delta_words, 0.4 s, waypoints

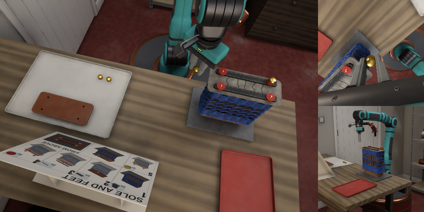R 137 521 357, 1 100 0, -71 1 70, 21. Base. Camera 826, 4 91 40, 100 -5 0

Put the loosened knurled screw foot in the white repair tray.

R left 111 down 9 away 42 cw 50 tipleft 1 close 21 B500500500
